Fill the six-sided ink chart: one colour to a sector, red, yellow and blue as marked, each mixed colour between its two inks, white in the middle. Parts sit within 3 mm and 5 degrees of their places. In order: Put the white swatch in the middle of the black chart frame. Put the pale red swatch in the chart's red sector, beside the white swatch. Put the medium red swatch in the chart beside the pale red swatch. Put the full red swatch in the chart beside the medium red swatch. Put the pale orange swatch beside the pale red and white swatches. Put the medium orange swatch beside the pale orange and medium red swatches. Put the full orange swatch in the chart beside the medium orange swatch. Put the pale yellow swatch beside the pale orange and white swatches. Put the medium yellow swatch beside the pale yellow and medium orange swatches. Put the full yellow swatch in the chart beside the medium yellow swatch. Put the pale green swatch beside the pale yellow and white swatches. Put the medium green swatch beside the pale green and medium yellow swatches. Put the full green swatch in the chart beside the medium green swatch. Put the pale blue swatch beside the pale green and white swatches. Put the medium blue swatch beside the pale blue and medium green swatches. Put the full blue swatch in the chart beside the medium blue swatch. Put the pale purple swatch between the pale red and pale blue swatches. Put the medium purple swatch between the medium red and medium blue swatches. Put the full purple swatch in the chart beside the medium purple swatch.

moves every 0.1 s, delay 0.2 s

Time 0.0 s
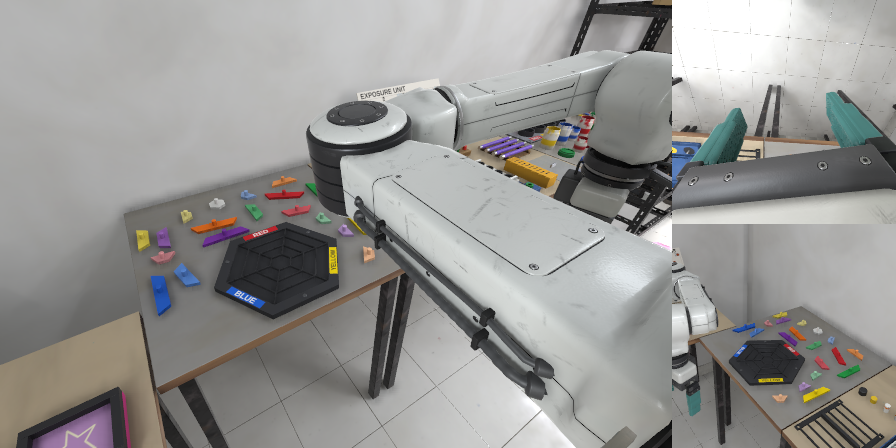C536 R587584343500600500432500426094e507536326 E453537

hold
R500497500
R500490500e500491500
R500482500e500483500
R500478500e500479500
R500481500e500481500
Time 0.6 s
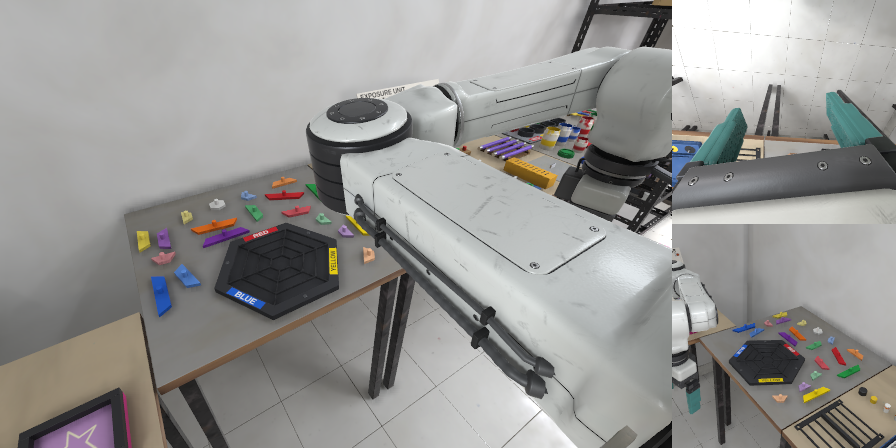C536 R587583343500600500432500426094e507536326 E453537

R500488500e499485499
Re501494500
Re500500500
hold
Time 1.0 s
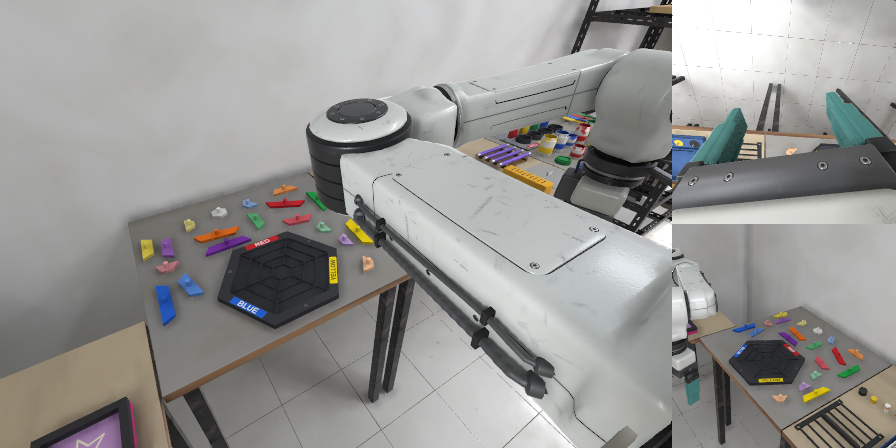C536 R587584343500600500432500426094e507536326 E453537

hold
hold
hold
B503499500
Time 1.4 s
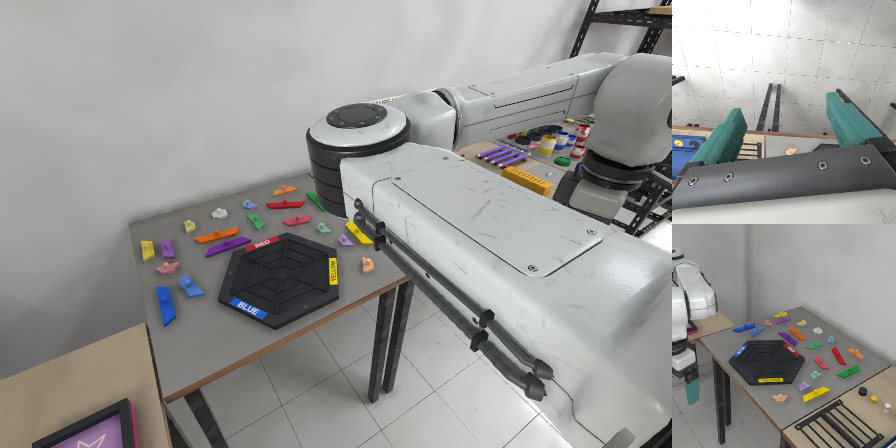C536 R587584343500600500432500426094e507536326 E453537

B506497500
R500500500 B509496500
B512494500
B515493500
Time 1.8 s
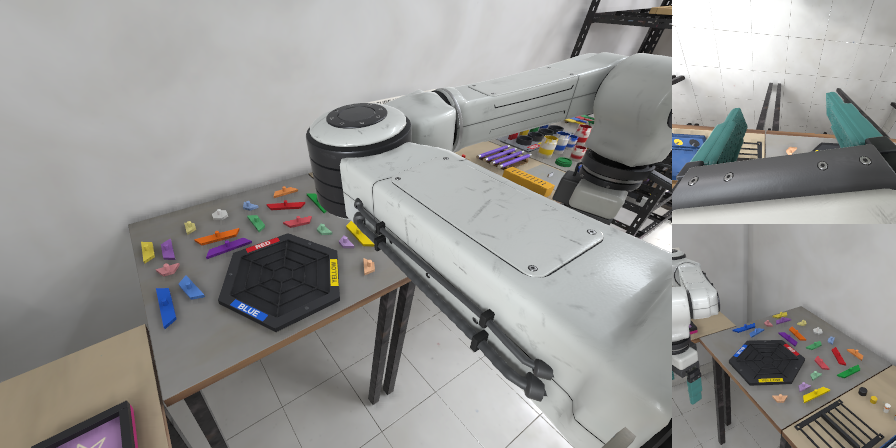C536 R587584343500600500432500426094e507536325 E453537

B517491500
R500499500 B520490500
B523489500
B526488500
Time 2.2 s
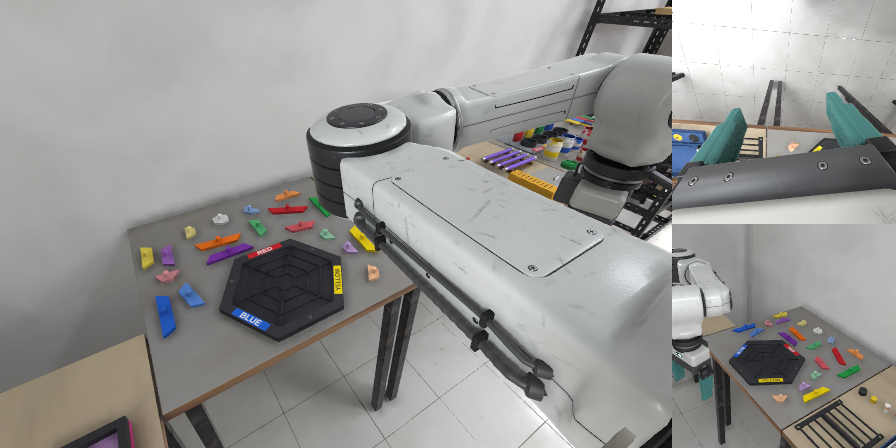C536 R587584343500600500432500426094e507536325 E453537

B529486500
B531485500
B533484500
B534484500
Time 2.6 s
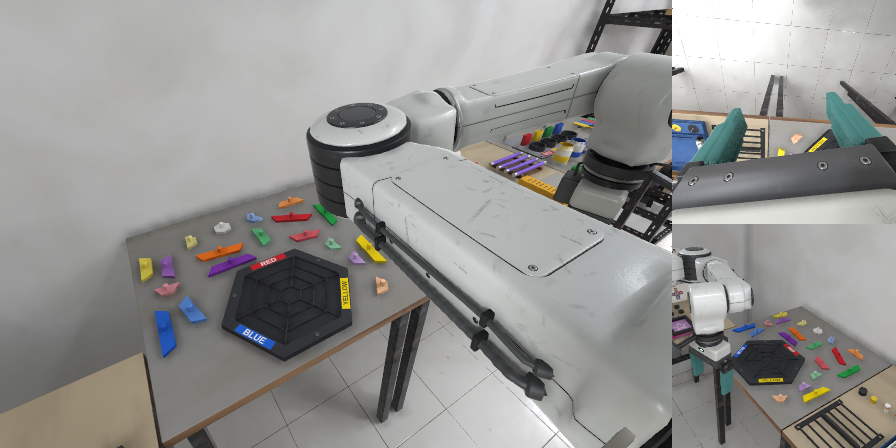C536 R587584343500600500432500426094e508536324 E453537

B536483500
B538482500
B539481500
B540481500
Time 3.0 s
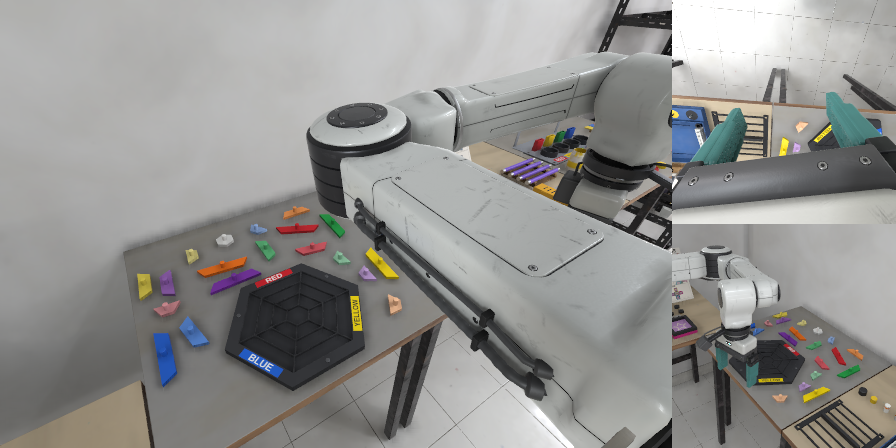C536 R587584343500600500432500426094e508536324 E453537

B540481500
B541480500
B542480500
B542480500
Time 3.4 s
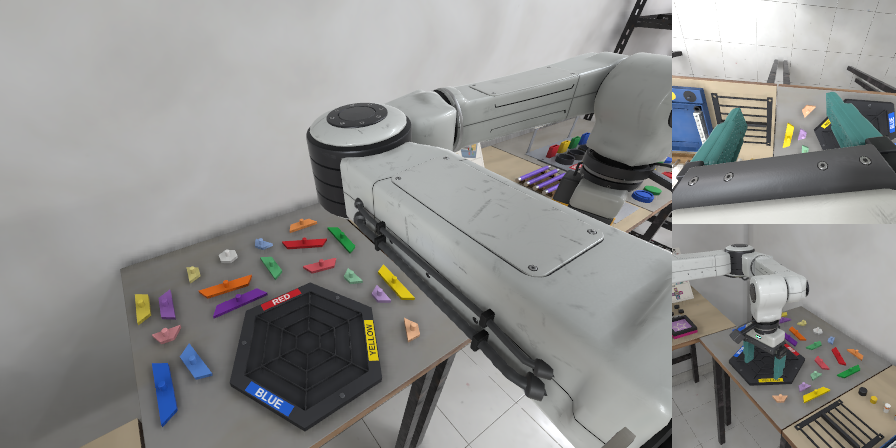C536 R587584343500600500432500426094e507536326 E453537

B541480500
B541480500
B540481500
B540481500
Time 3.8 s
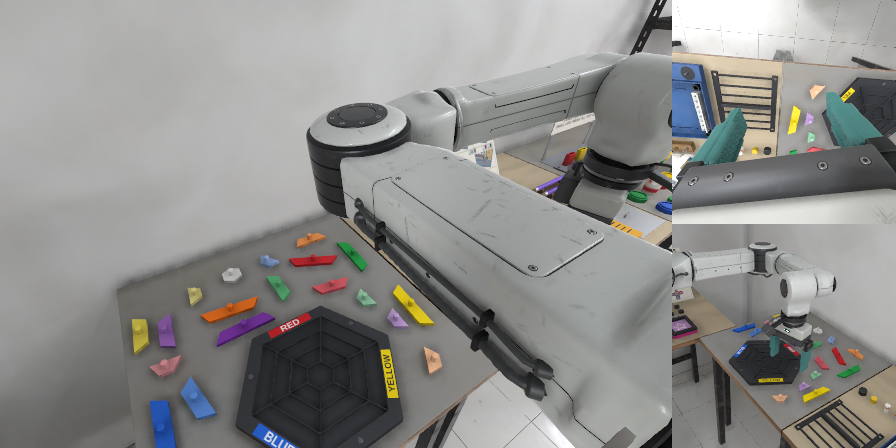C536 R587584343500600500432500426094e508536323 E453537

B539481500
B537482500
B535483500
B534484500
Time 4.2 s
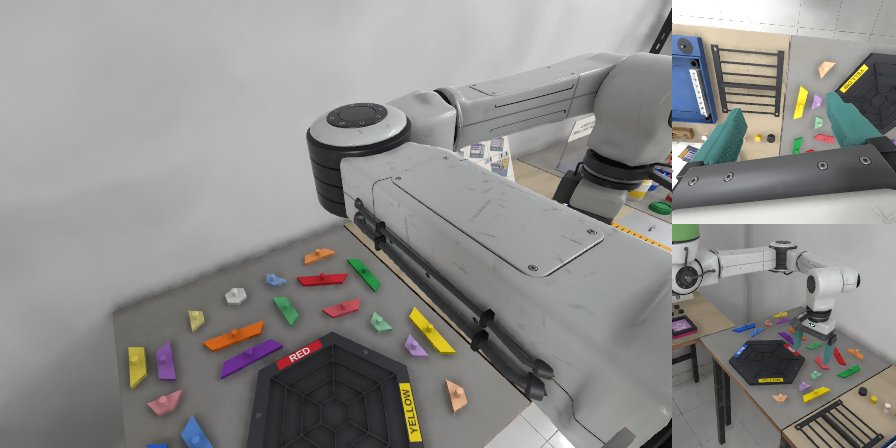C536 R587584343500600500432500426094e508536323 E453537

B532485500
B530486500
B527487500
B525488500
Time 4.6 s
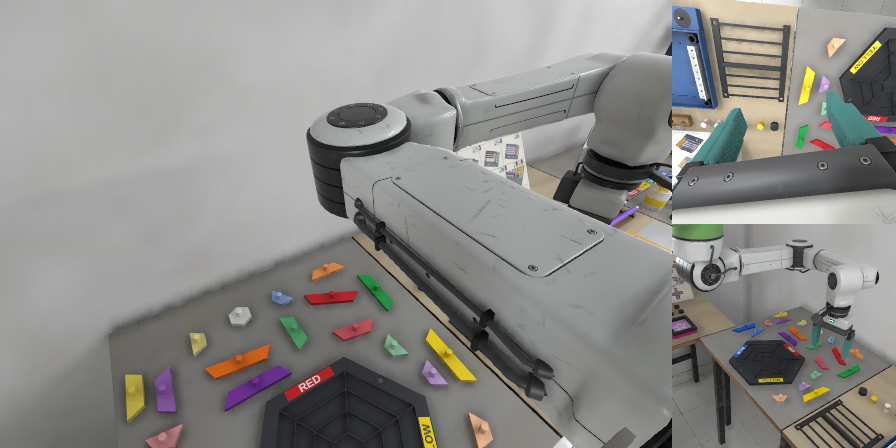C536 R587584343500600500432500426094e508536324 E453537

B522489500
B519490500
B517492500
B514494500
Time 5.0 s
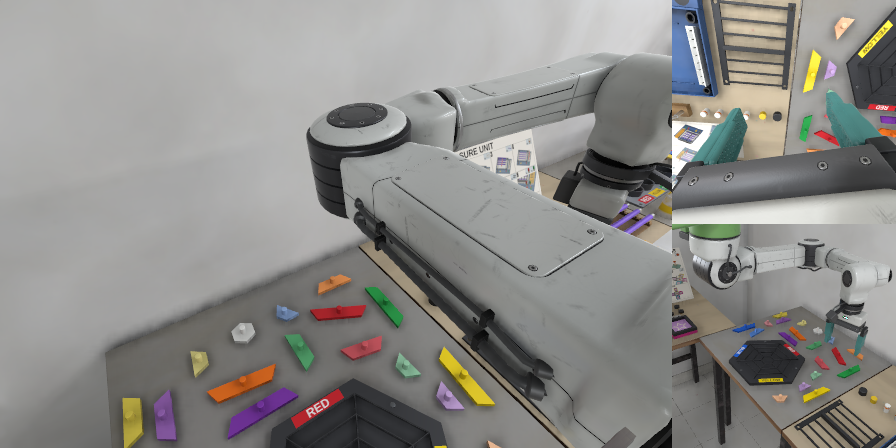C536 R587584343500600500432500426094e507536324 E453537

B511495500
B507496500
B504498500
hold
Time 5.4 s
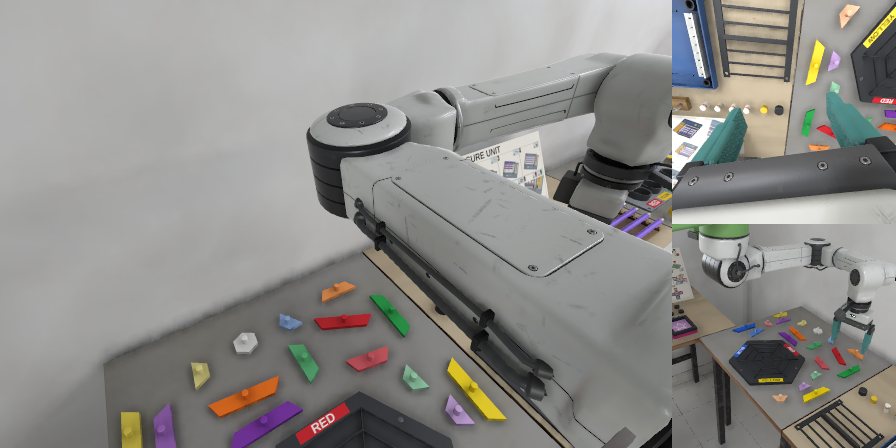C536 R587584343500600500432500426094e507536325 E453537

hold
hold
E500504
E502524
E504554
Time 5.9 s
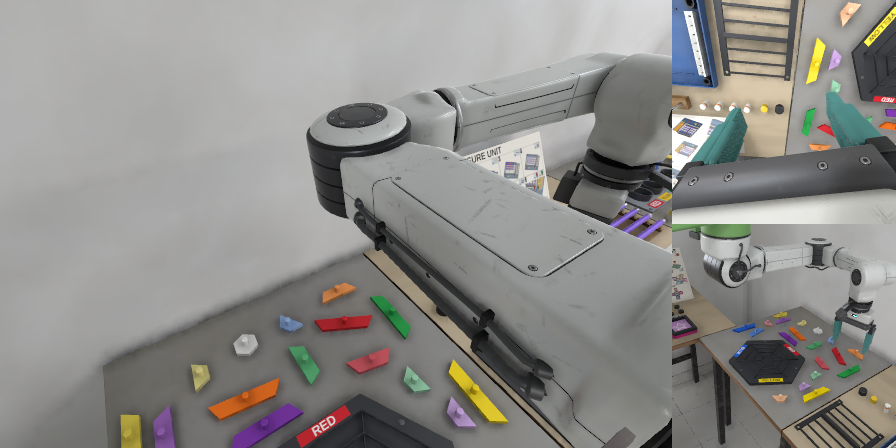C536 R587584343500600500432500426094e507536326 E453537

E507583
E508597
E507590
E505562
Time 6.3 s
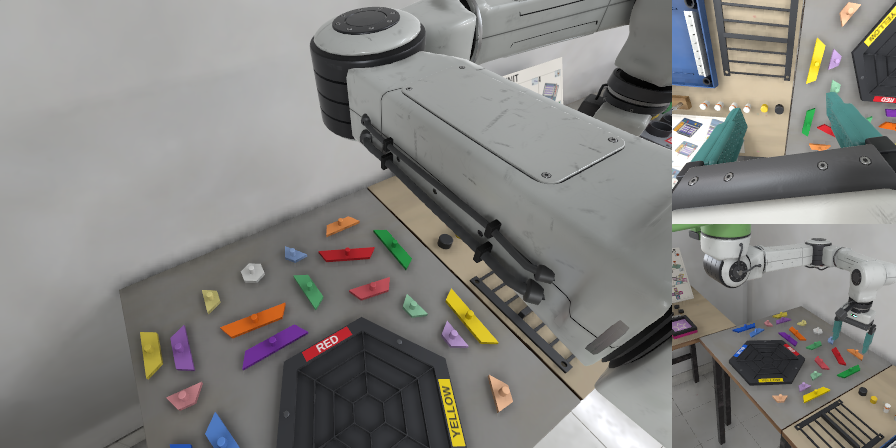C550 R589579344500600500431500428094e509531328 E454550

hold
hold
hold
hold
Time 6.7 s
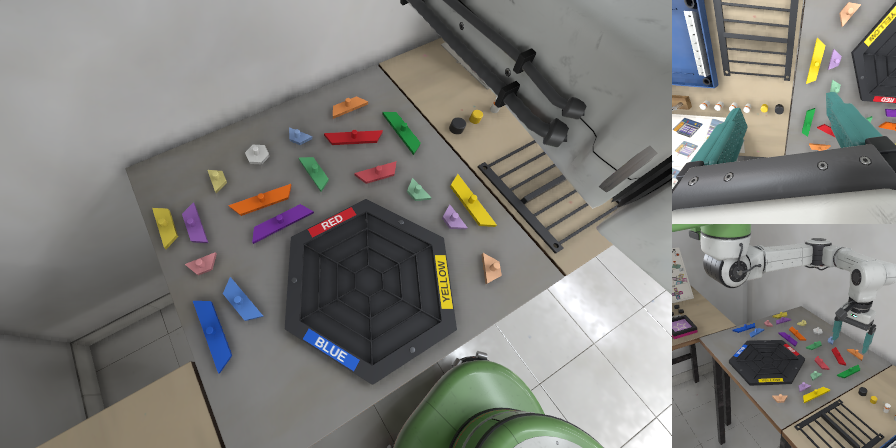C565 R591575346500600500429500429094e511527332 E455566

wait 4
R500500501
R500501504501501499500
R499502506501501498500
R498502508502501498500e495510497
R498503510502501497500
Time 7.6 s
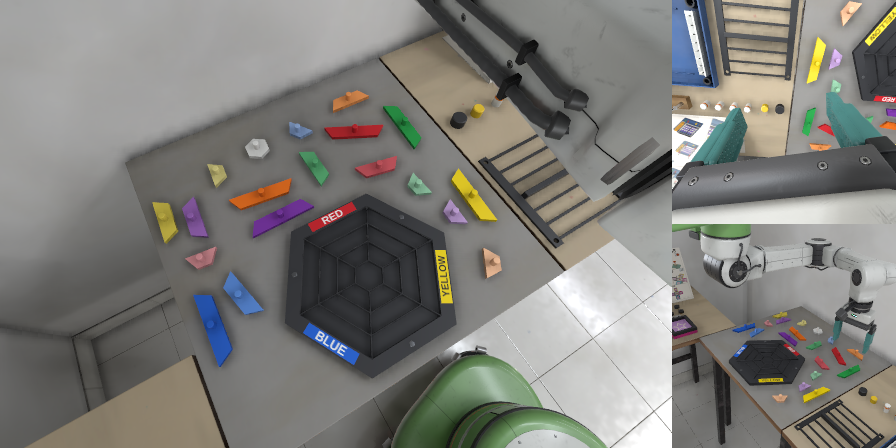C565 R591575347500600500429501430094e511527332 E455566

R498504512502502497500
R496504514503502497500e492511495
R495505516504502496500e493516494
R494506519505503496500e493520493
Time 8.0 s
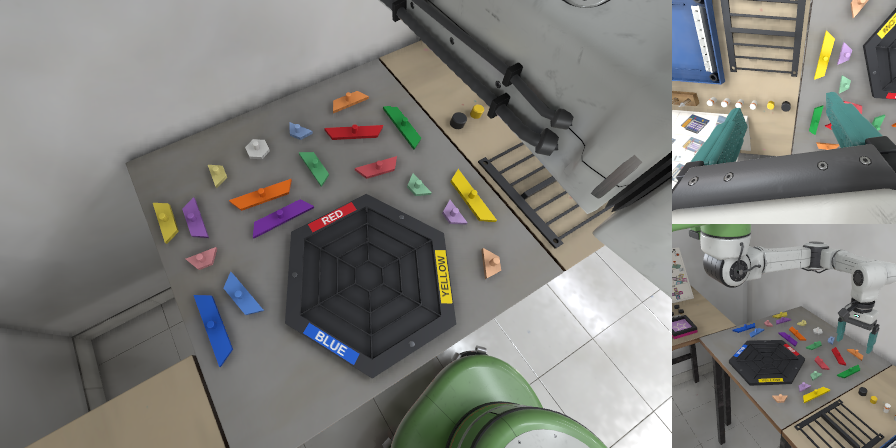C565 R591577351505600503428505431094e509531331 E455566

R492506521506503496500e490519491
R490507523506502496500e490519490
R487508525506502496500e490521489
R485509527507502496500e490524487
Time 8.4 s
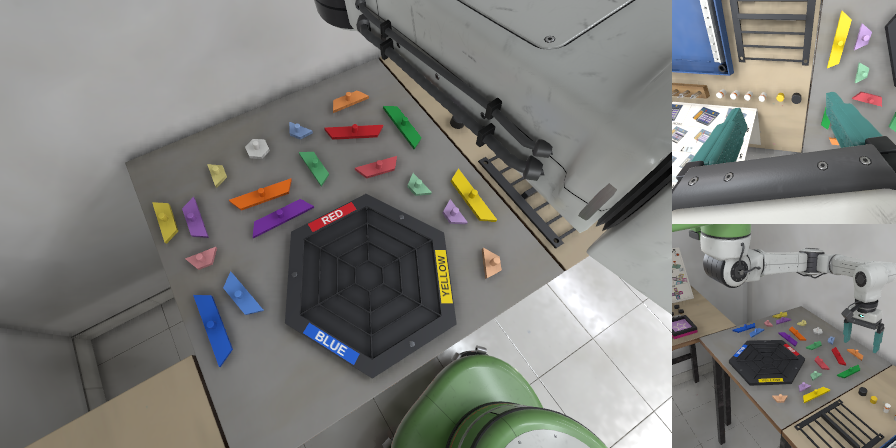C565 R588579359510599509426514435094e505538328 E455566

R481510528508502497500e490527485
R478511529508502498500e492526485
R474512529509502498500e492527483
R469514530509501499500e491529480
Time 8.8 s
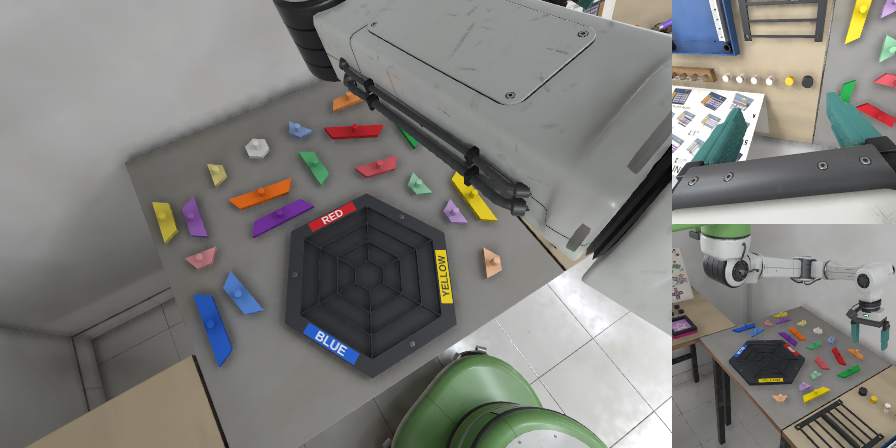C565 R580584372517597520425526439094e500551321 E455566

R465516529509500500500e493530479
R460519528509500502500e495531477
R455521526509500503500e496532475
R450524523508499504500e498533473
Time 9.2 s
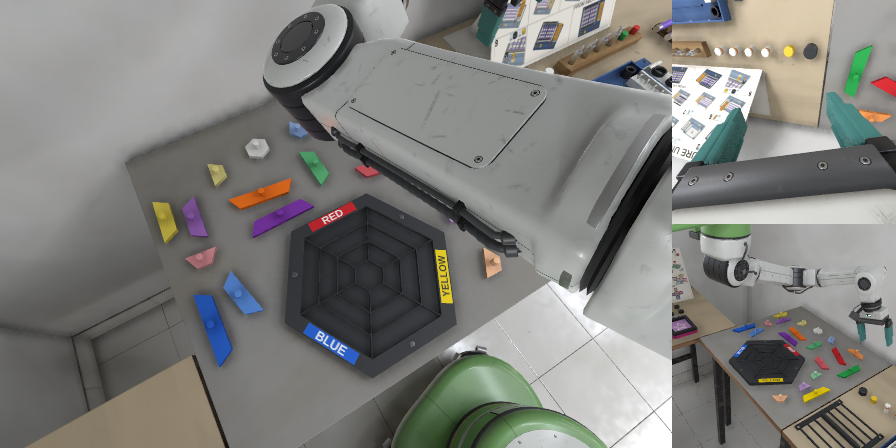C565 R569589383518594530424533444094e498560315 E455566

R446527520508498505500e500534472
R443529516507498506500e503534471
R442531512507498506500e506534470
R443532509507497505500e509533470
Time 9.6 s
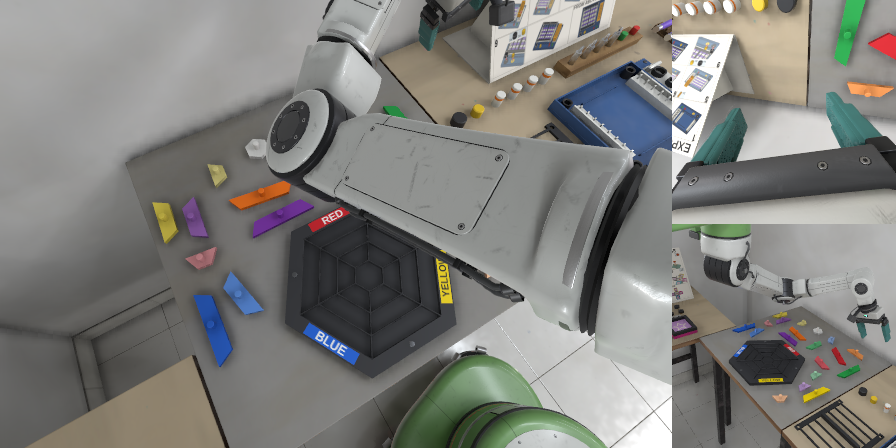C565 R548599393513590541423535447094e497574304 E455566

R446531508509496504500e513533470
R452525510512494501500e517532471
R460515515517492497500e521531474
R470500520522490492500e523527478
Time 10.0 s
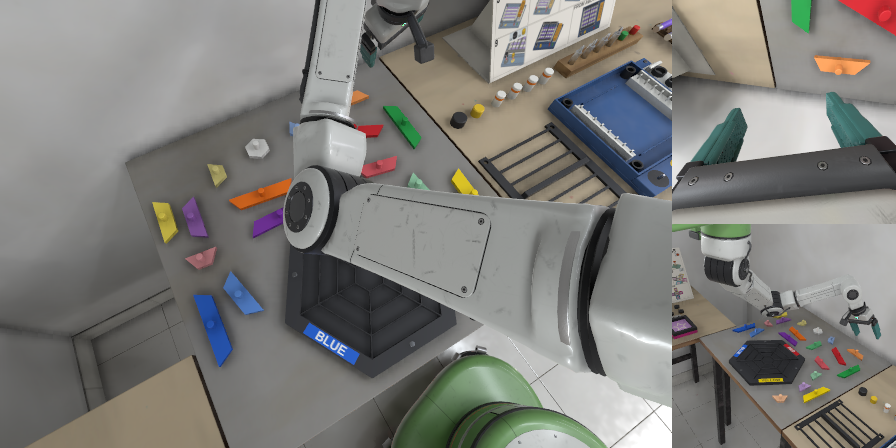C565 R524613397506586551422536448094e501588291 E455566

R477485523526488489500e523523482
R480472522528487486500e522519486
R478463519530486484500
R475456515530484484500
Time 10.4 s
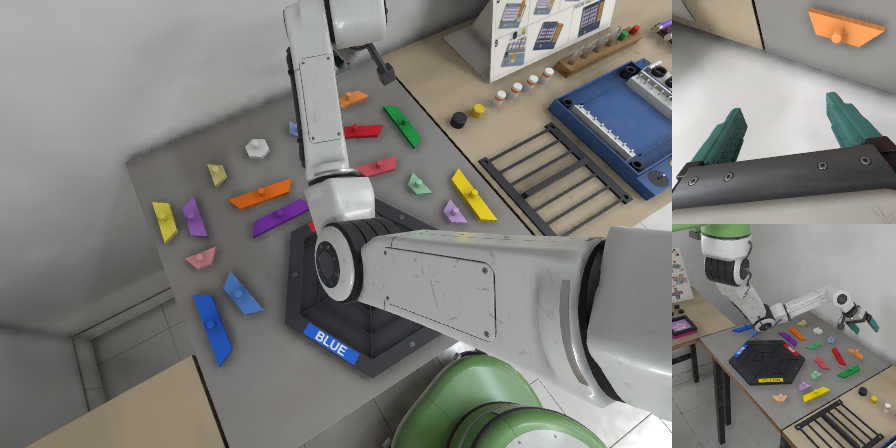C565 R510614405504567574434557452094e510599282 E455566

R471453509530483483500
R466452502531482483500e522512494
R460453495531481484500e524511495
R458456487530480485500e523510497
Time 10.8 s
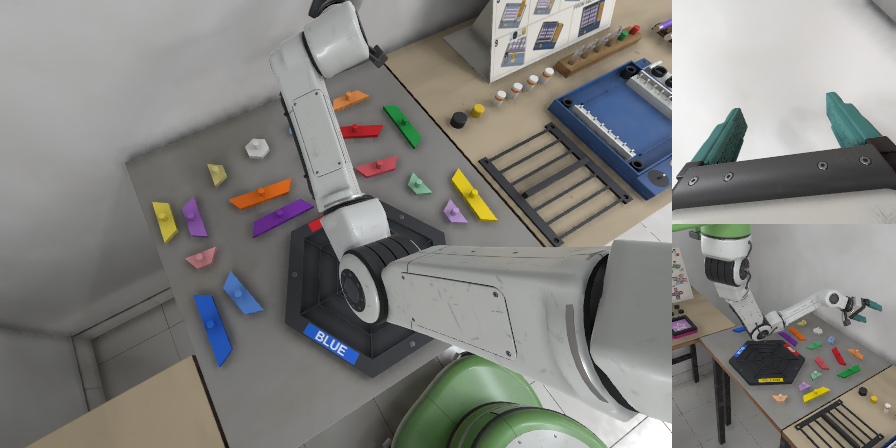C565 R499598411497531595459586470094e517605278 E455566

R456458480529479486500e522508499
R457464475528478488500e522507501
R460471472525478489500e521506503
R464480470521479491500e520505505
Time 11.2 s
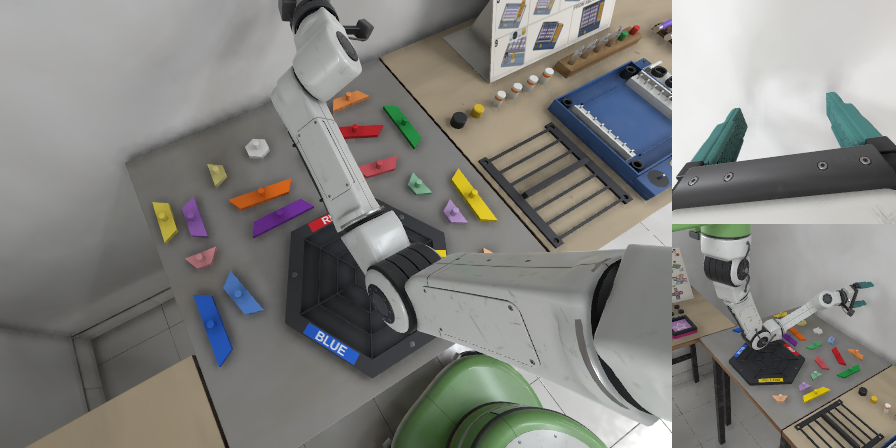C565 R481580406471493596484599502094e526609276 E455566

R468486470517479494500e518503506
R470493470512479495500e516501507
R470496471509480497500e514500508
R472497472506481499500e512499510
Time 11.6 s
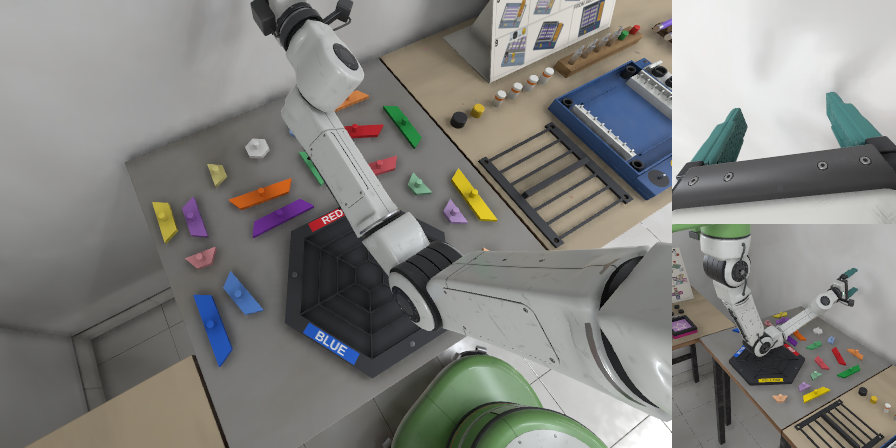C565 R465571394442472577490596528094e535611278 E455566

R474497475503482501500e511498512
R477498478500482502500e510497513
R480500480498483503500e509496513
R482502481496484503500e510496513
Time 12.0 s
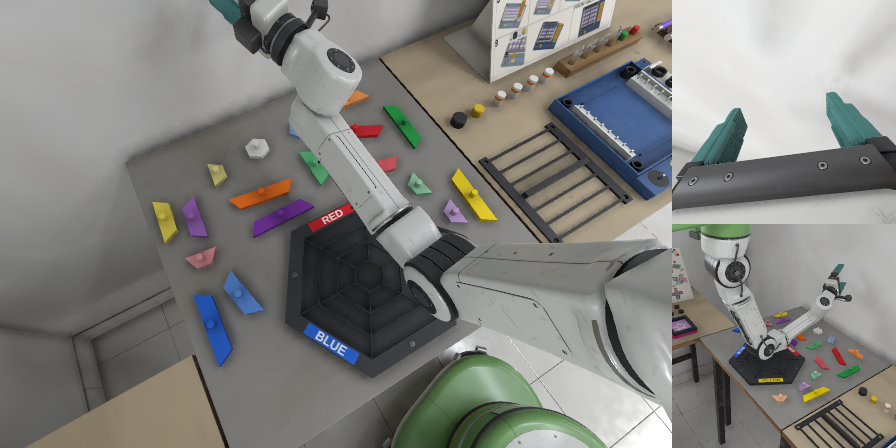C565 R453571382423467555483593532094e540611281 E455566

R484504481496485502500e511496514
R484507481497485500500e511496514
R482508478500485498500e511494516
R478508474505486495500e510492519
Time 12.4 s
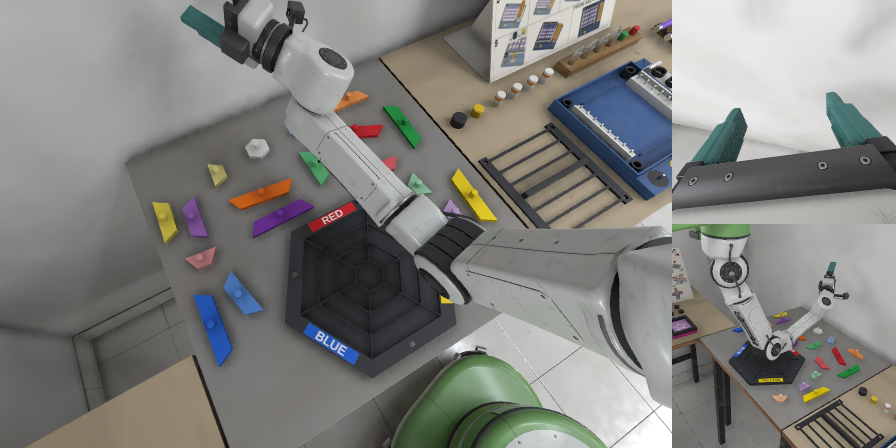C565 R445572373414466537473594523094e544609286 E455566

R473510469512486491500e509489523
R468513462520485487500e507485529
R466518457529484484500e505480534
R467522455536483484500e502476536
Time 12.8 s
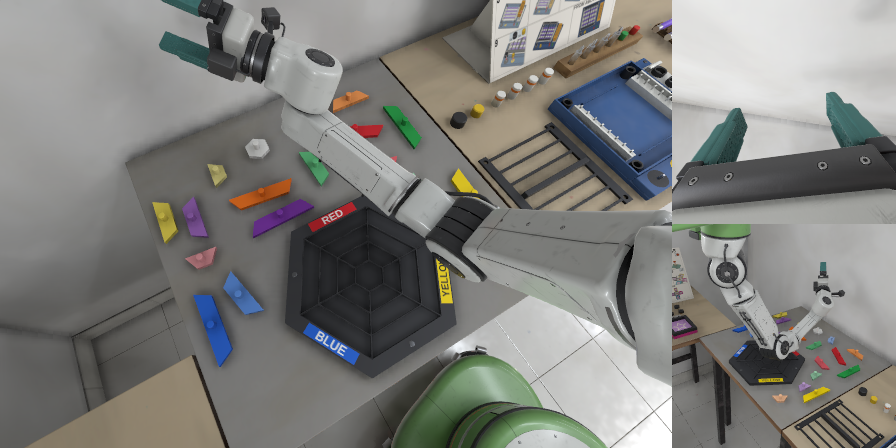C565 R435575362406471516475594524094e548606294 E455566

R472527457540483484500e499474536
R479531461541483485500e498473534
R486533467540482487500e496471532
R493536473539481488500e495470530
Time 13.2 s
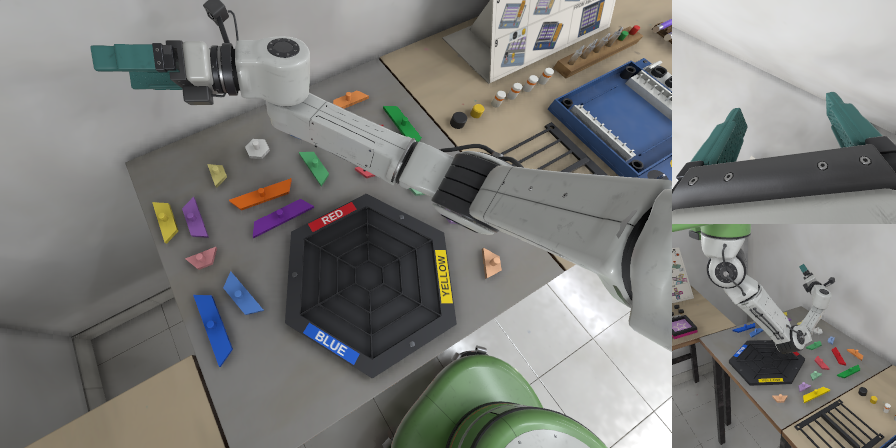C565 R422585344401493484485577562094e549597308 E455566

R499537480537481488500e495470527
R505538487535481489500e495470525
R511537495533481489500e495470523
R516536501532481489500e495470521
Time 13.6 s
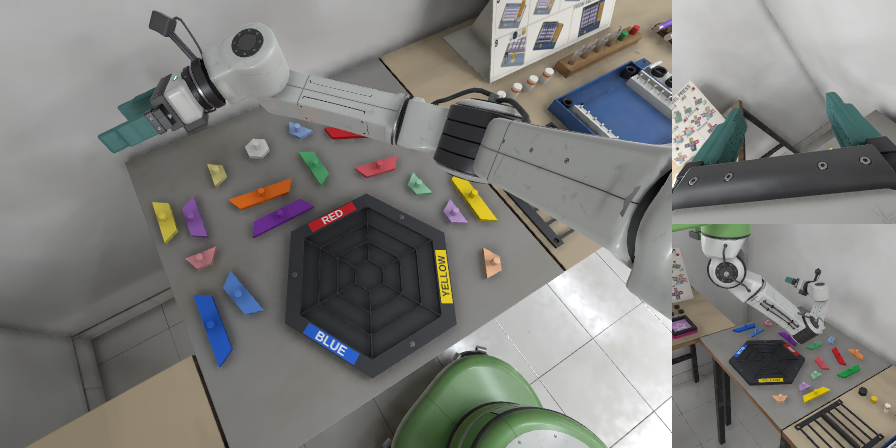C565 R418600332410526464475536590094e547585320 E455566

R519534506530481489500e495471519
R522532510527481489500e494471517
R524529514525481489500e493472515
R525525518524481489500e493473513
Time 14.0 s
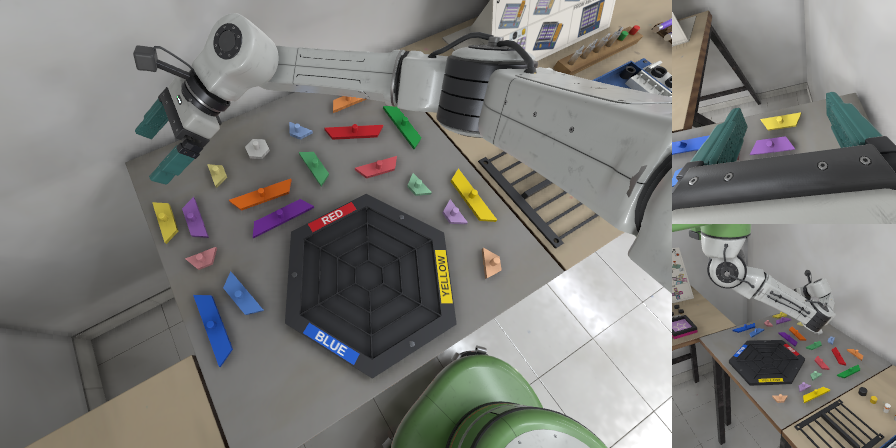C565 R424615332427557461452499588094e545573329 E455566

R526521520522481489500e492474512
R526517521520481489500
R526514522518482488500
R524511522517483488500
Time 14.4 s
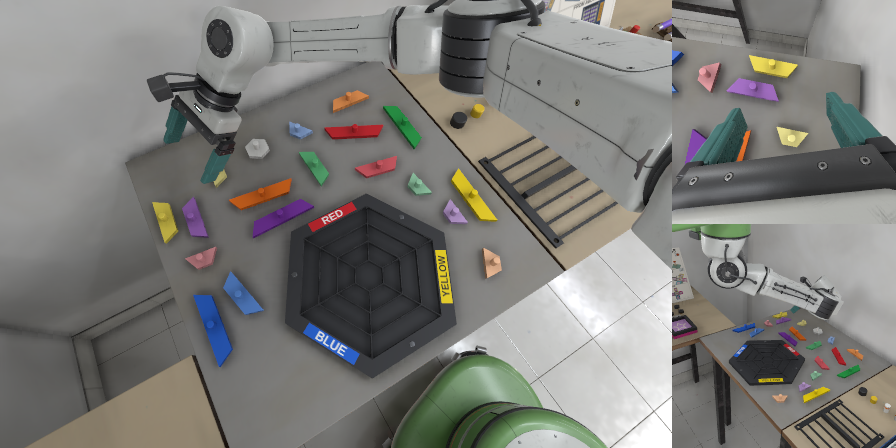C565 R435627339448579468428480567094e542562335 E455566

R522507522515484488500
R521504521514484488500
R519501521512485489500
R517498519511487489500
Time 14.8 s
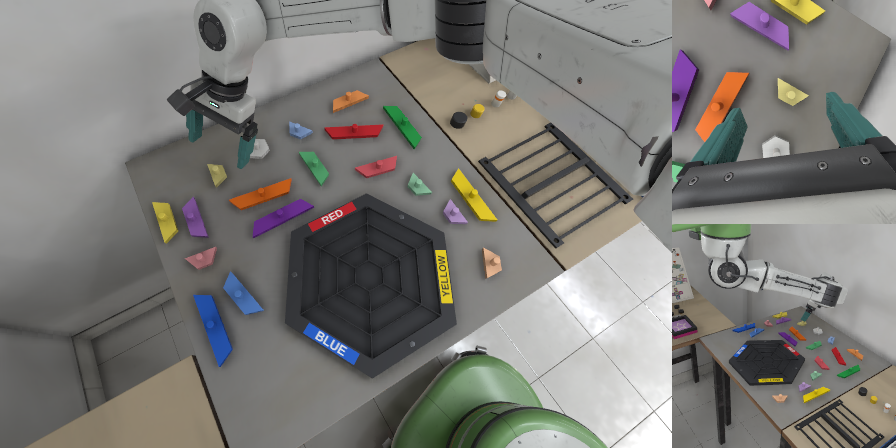C565 R445632349470593479411480541094e538553337 E455566

R515497518510489490500
R512496515508490491500
R510495514507492492500
R508495511506493494500
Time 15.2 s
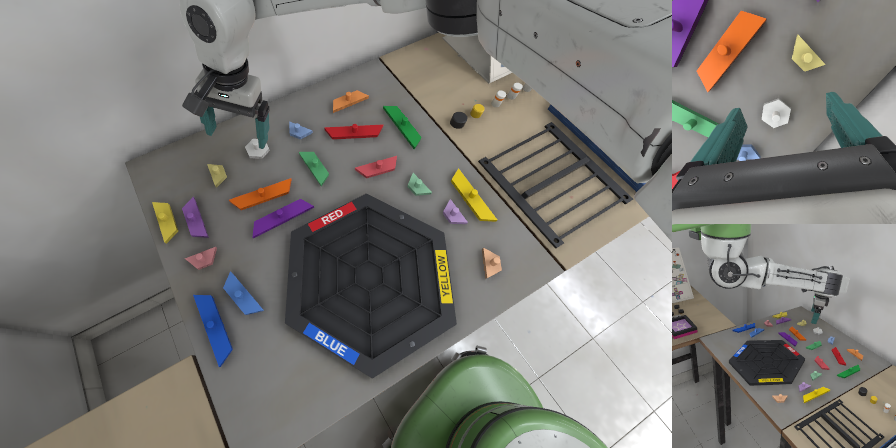C565 R452632357488599491402490519094e534546339 E455566

R506496508504495495500
R504497506503497496500
R502498504
hold
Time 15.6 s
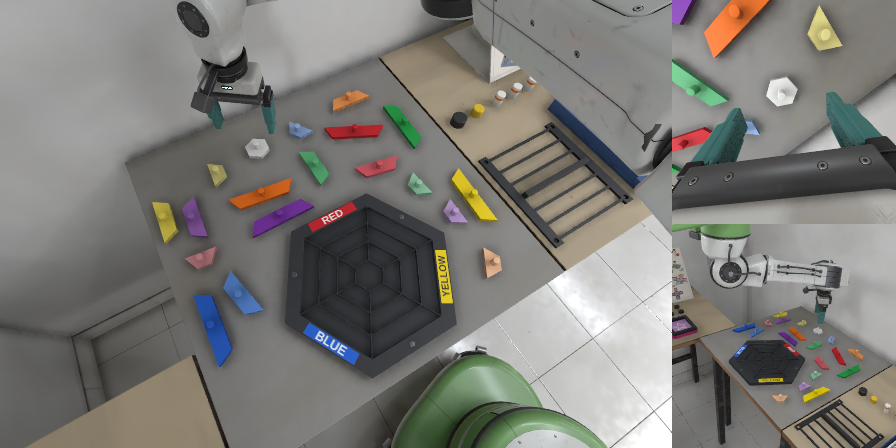C565 R456630362498600499400498509094e531542339 E455566

R501499500500499500500
hold
R500500500500500500500
R500500500500501500460
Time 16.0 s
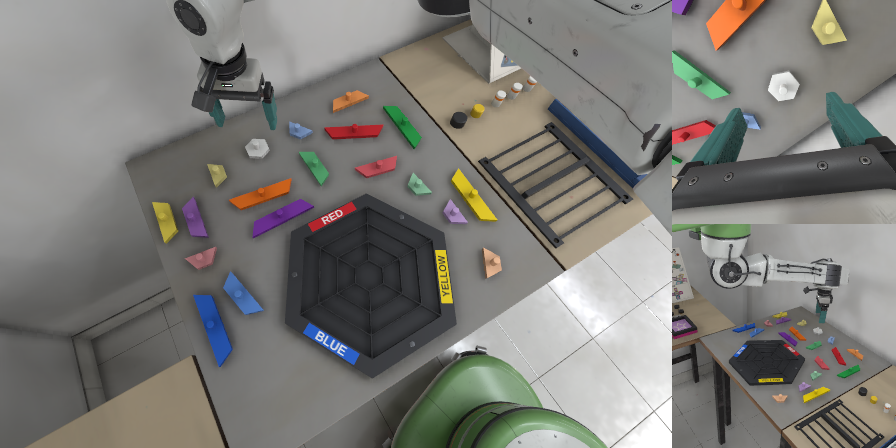C565 R457629363500600500400500507094e530541339 E455566

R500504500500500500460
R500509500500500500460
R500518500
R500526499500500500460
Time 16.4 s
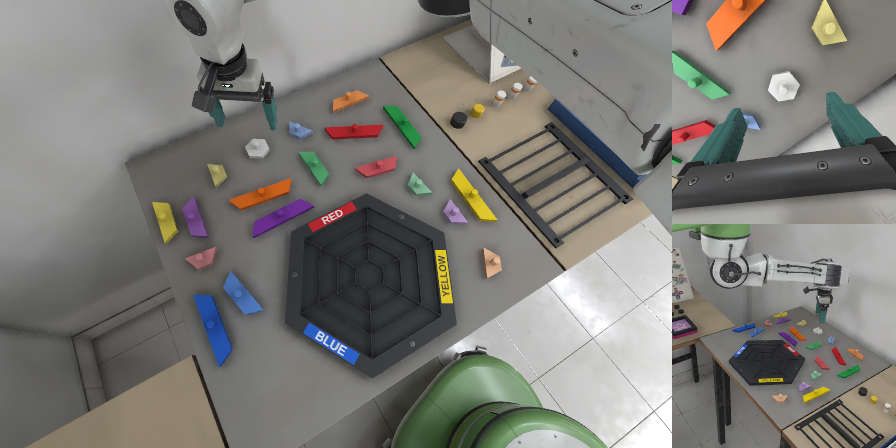C565 R457630363500600500400500507094e530541339 E455566

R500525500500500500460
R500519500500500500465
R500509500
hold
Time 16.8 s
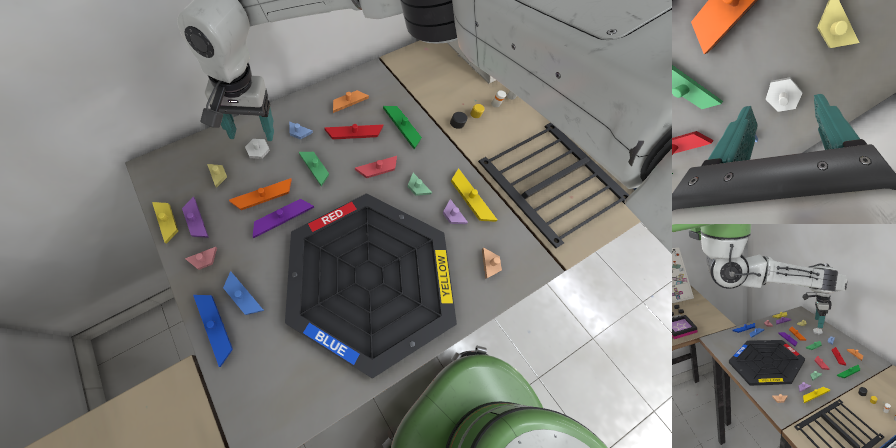C565 R457639363500600500400500507064e527547336 E455566

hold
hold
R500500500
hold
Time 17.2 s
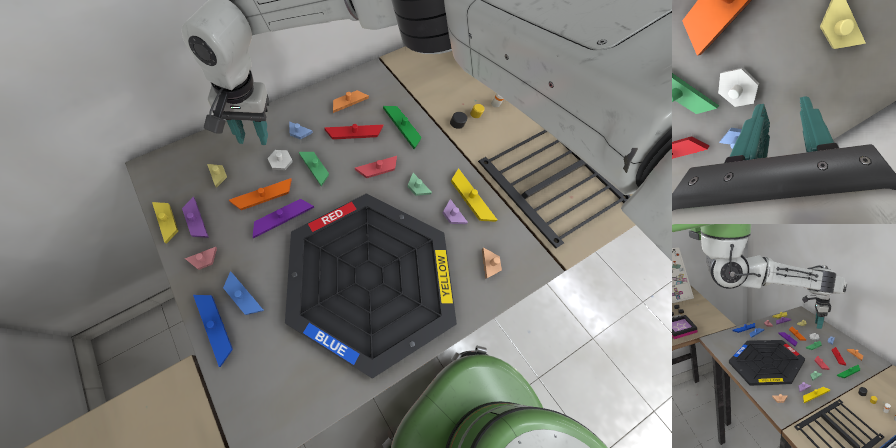C565 R457642363500600500400500507038e527549336 E455566

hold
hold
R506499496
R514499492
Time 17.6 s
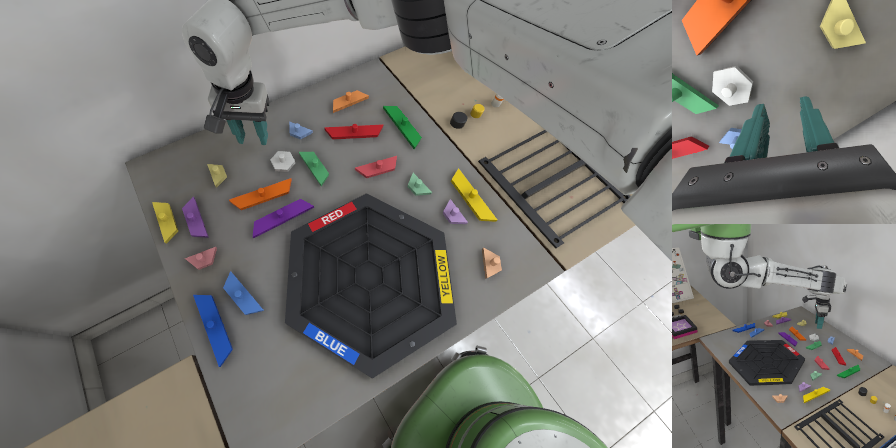C565 R457642363500600500400500507038e526549336 E455566

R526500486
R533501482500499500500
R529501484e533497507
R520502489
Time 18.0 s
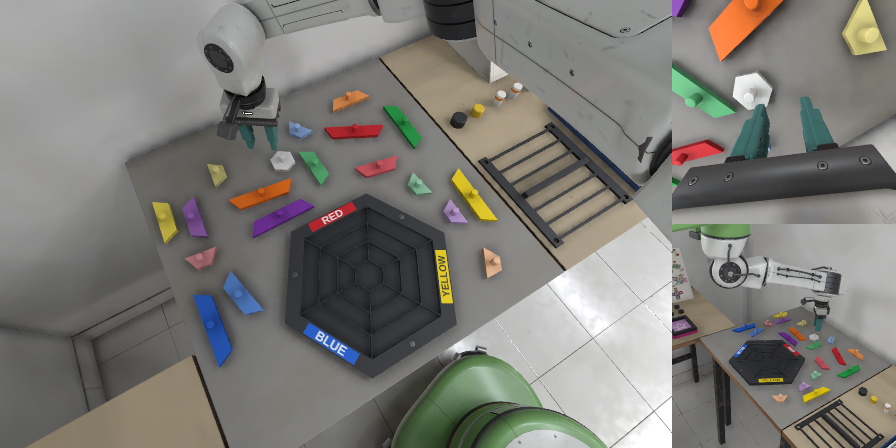C565 R464642359500600500400500507038e533547338 E455566

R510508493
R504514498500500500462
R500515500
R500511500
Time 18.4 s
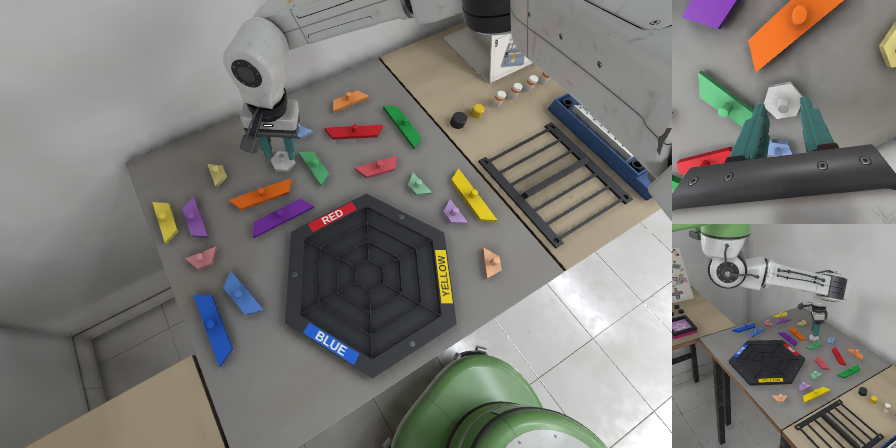C565 R471644355500600500400500506038e543547340 E455566

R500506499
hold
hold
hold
